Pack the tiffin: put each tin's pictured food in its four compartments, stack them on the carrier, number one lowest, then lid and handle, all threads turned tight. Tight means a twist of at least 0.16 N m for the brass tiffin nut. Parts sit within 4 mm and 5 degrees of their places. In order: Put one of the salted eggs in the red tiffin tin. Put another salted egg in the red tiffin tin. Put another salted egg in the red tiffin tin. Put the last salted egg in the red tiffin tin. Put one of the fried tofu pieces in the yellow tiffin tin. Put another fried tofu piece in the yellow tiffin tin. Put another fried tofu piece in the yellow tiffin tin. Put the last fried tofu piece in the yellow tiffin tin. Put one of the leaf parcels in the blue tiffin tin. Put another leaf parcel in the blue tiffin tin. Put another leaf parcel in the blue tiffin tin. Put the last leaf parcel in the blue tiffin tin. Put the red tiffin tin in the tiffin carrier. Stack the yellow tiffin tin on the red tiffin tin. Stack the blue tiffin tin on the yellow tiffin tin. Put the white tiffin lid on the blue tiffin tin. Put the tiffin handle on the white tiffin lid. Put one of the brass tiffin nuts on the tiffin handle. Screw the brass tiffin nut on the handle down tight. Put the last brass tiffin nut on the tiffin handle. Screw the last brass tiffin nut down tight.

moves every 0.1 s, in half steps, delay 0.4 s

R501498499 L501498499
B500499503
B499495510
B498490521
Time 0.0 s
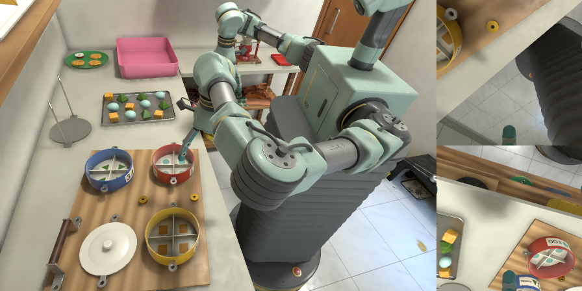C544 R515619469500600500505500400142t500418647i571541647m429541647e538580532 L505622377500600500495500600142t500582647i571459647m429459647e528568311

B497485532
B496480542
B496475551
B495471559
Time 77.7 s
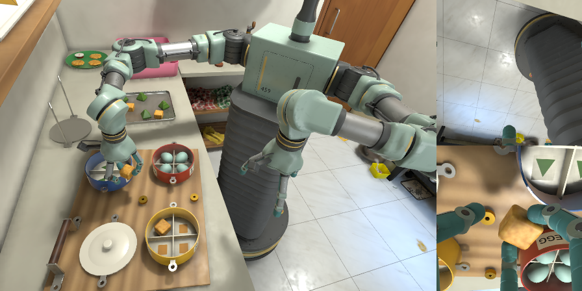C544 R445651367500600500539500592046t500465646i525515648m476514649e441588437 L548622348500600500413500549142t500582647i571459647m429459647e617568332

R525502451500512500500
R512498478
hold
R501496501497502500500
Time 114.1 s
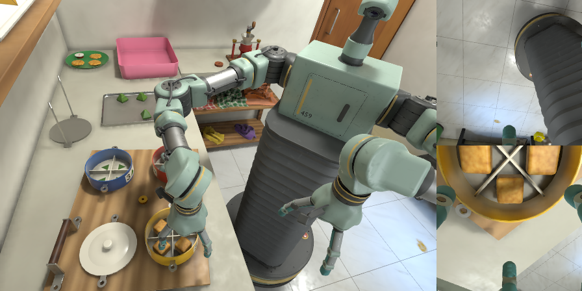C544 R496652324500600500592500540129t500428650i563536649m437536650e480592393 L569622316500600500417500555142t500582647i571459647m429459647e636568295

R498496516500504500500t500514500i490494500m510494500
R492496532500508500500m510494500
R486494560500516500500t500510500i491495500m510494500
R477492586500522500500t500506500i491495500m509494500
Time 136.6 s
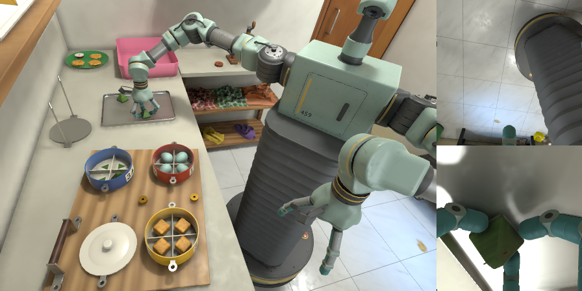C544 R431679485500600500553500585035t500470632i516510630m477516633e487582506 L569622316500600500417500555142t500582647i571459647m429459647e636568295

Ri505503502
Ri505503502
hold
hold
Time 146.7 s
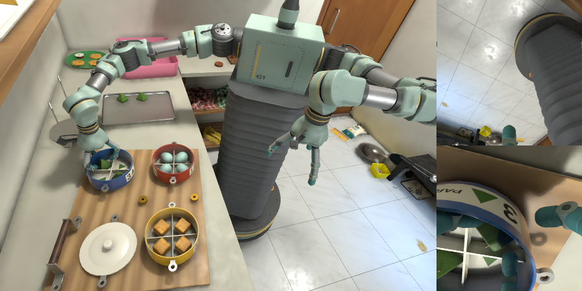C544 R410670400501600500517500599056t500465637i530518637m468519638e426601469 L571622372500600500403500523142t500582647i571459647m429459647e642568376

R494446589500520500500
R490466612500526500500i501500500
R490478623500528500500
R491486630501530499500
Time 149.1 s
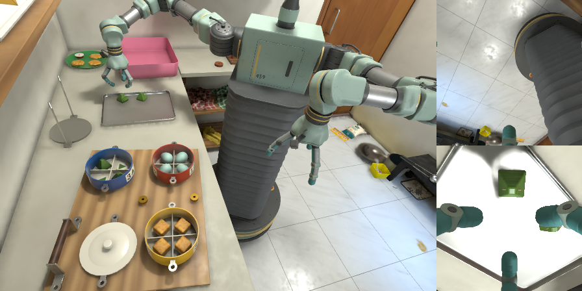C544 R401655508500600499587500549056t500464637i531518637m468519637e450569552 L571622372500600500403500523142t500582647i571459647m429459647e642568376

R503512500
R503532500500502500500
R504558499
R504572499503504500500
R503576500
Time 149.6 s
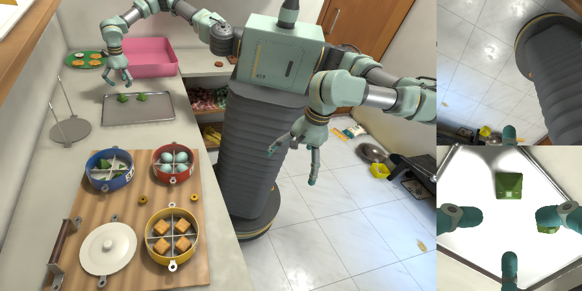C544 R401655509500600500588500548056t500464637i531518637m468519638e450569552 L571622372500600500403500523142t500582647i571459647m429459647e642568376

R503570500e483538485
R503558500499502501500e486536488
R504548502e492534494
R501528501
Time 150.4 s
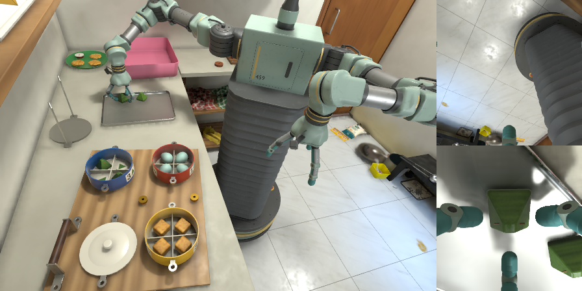C544 R401677508500600500589500546056t500464637i531518637m468519638e445580548 L571621372500600500403500523142t500582647i571459647m429459647e642568376

Rt500500501
Rm500499500
Rt500502499i496498496m504497496
Rt500505496
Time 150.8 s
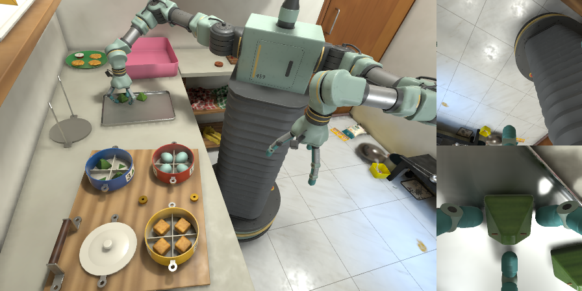C544 R401679508500600500589500546056t500464637i531518637m469518637e445581548 L572622372500600500403500523142t500582647i571459647m429459647e642568376

Ri496498496m504498496
Rt500503497i496498498m504498498
Ri496498499
Rt500498503i498499500m501499500
Rt500501503i497498499m503499499
Ri498498499
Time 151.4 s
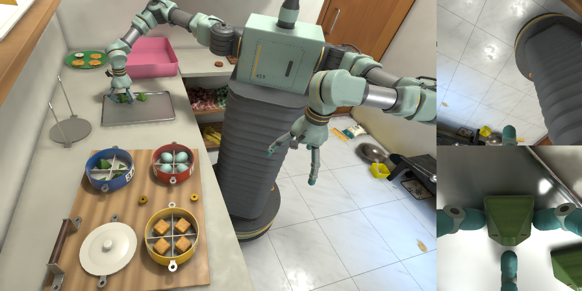C544 R401679508500600500589500546048t500468634i528516633m472516633e445581548 L571622372500600500403500523142t500582647i571459647m429459647e641568376

Rt500505497i496496498m505497498
Rt500506495i495495498m505497498
Rt500508494i492494497m506496498
Rt500506496i493494497m504498499
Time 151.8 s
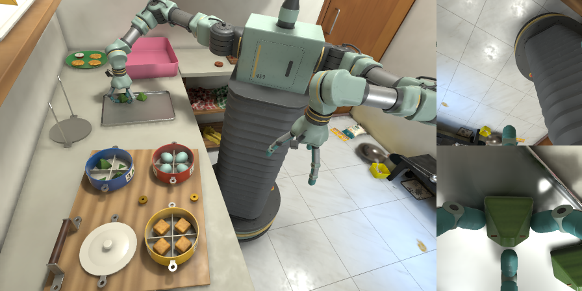C544 R401679508500600500589500546045t500467635i525515633m475514632e445581548 L571622372500600500403500523142t500582647i571459647m429459647e642568376

Rt500504498i495493498m501499500
Rt500503499i497493498m499501501
Ri498494498m502499501
Rm497502502
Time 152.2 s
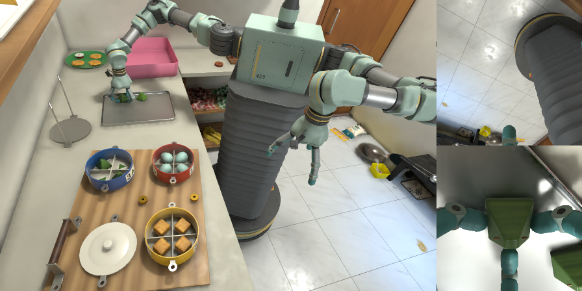C544 R401679508500600500589500546039t500470633i524516633m481511630e445581548 L571622372500600500403500523142t500582647i571459647m429459647e642568376

Rm495503502
Rm495503502
Rm495503502
Rm495503502
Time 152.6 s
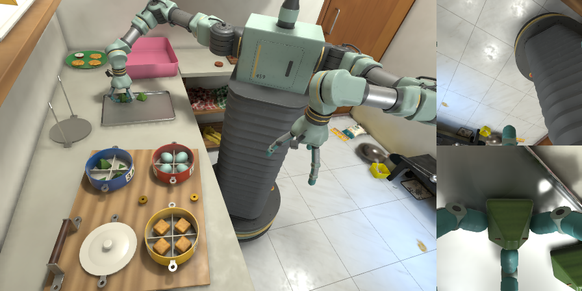C544 R401679508500600500589500546037t500470633i524516633m482511631e445581548 L571622372500600500403500523142t500582647i571459647m429459647e642568376

Ri497495498m495503502
Rm495503502
Rm495503502
hold
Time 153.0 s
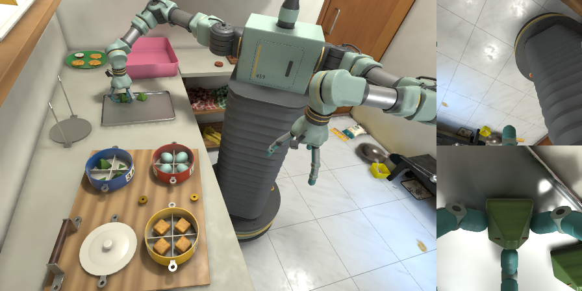C544 R401679508500600500589500546041t500470633i524516633m477514633e445581548 L571622372500600500403500523142t500582647i571459647m429459647e642568376

hold
hold
hold
hold
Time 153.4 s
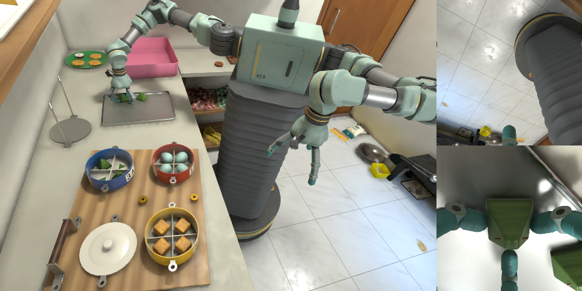C544 R401679508500600500589500546045t500470633i524516633m472517635e445581548 L571622372500600500403500523142t500582647i571459647m429459647e642568376

R501498501
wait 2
R501490501
R503480500
R503456500
R504432502
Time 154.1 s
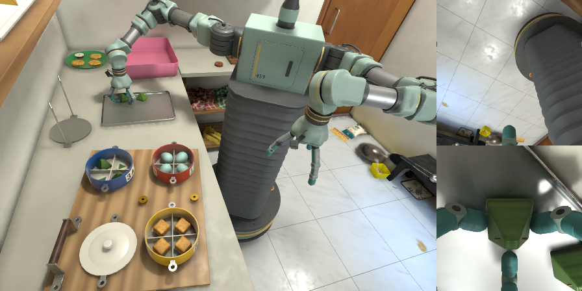C544 R401679508500600500589500546047t500470633i524516633m470518636e445581548 L571622372500600500403500523142t500582647i571459647m429459647e642568376

R504408499500498500500
R506396492500496500500e515456510
R511402473500488500500
R515418452500480500500
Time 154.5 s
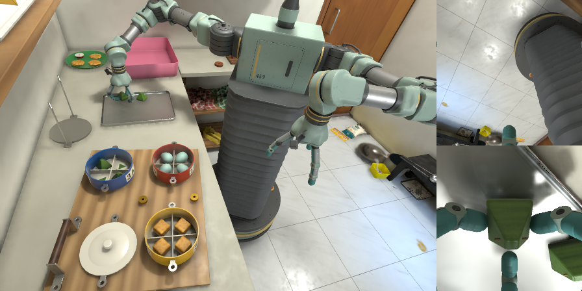C544 R401675508500600500589500546047t500470633i524516633m470518636e445579549 L571622372500600500403500523142t500582647i571459647m429459647e642568376

R523446428501470499500
R528466410500464497500
R531478399499458499500e461502454
R532482395499456499500e457510447
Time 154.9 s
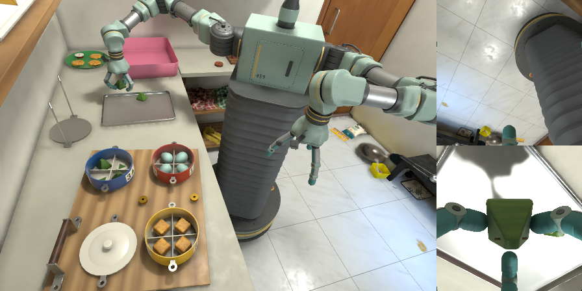C544 R402658506499600500587500550047t500470633i524516633m470518636e449571551 L572622372500600500403500523142t500582647i571459647m429459647e642568376

R534486393500456500500e455514441
R534488393500456500500
R534490393499456501500
R532492392497456500500
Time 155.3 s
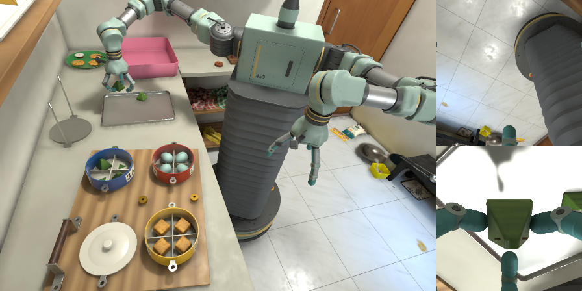C544 R407651486500600500570500571047t500470633i524516633m470518636e442568543 L571622372500600500403500523142t500582647i571459647m429459647e641568376

R534496393499456499500
R534496393500456500500
R534496393500456500500
R532496392499456501500
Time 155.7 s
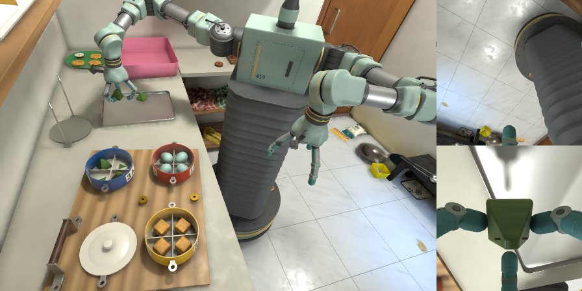C544 R413650467500600500548500588047t500470633i524516633m470518636e434571531 L571622372500600500403500523142t500582647i571459647m429459647e642568376

R532498392499456499500
R534498393500456500500
R534500393500456500500
R534504393499456501500
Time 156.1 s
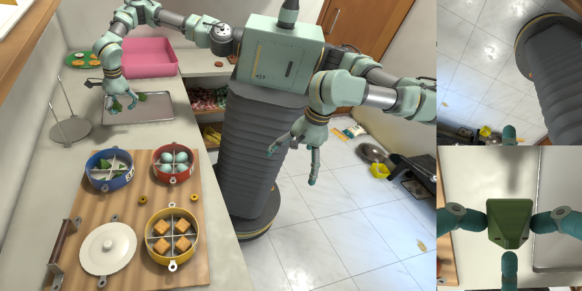C544 R418650449500600501525499597047t500470633i524516633m470518636e428575520 L571622372500600500403500523142t500582647i571459647m429459647e642568376

R534506393499456501500e494550390
R532508395499458501500e501542388
R531506402500460500500e505528395
R527506413500464500500e511526404
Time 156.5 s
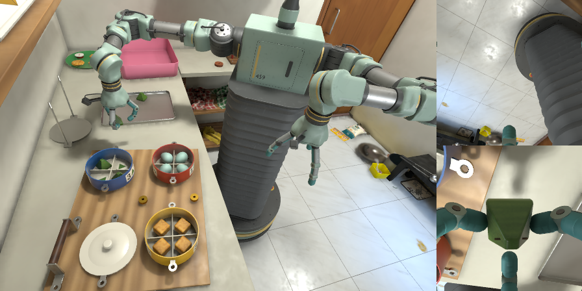C544 R424650427500600501494499600047t500470633i524516633m470518636e423587497 L571622372500600500403500523142t500582647i571459647m429459647e642568376

R521504435500472500500e510518427
R517500457499482501500
R509500480499490501500
hold
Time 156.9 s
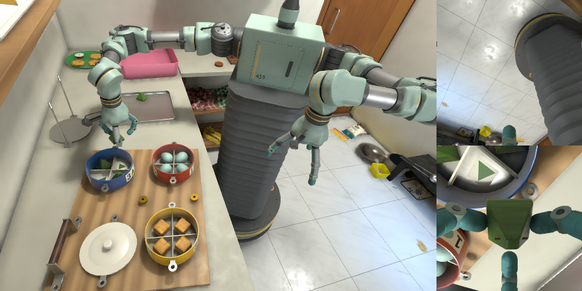C544 R429652408500600501469499595047t500470633i524516633m470518636e423593478 L571622372500600500403500523142t500582647i571459647m429459647e642568376

R503496500
hold
hold
R504506502499502499500
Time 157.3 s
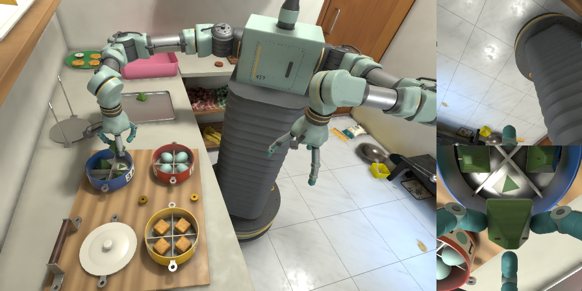C544 R431653402500600501460499592047t500470633i524516633m470518636e424595473 L571622372500600500403500523142t500582647i571459647m429459647e642568376

R506520503
R504542504
R504558504500502500500
R503564503
R503560500
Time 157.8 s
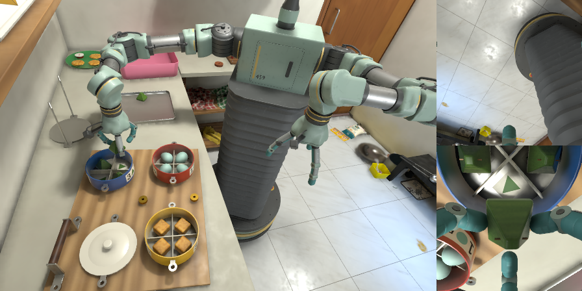C544 R431653402500600500460500592047t500470633i524516633m470518636e424595473 L571622372500600500403500523142t500582647i571459647m429459647e642568376

R503550500
R503538500
R501524501
R501512501
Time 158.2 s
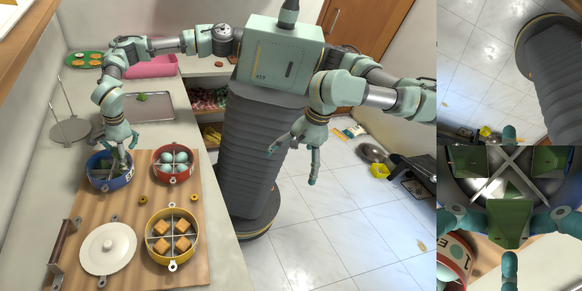C544 R431664402501600500461500592047t500470633i524516633m470518636e425600473 L571622372500600500403500523142t500582647i571459647m429459647e642568376

hold
hold
hold
R501498501t500503499i498496499m496502501
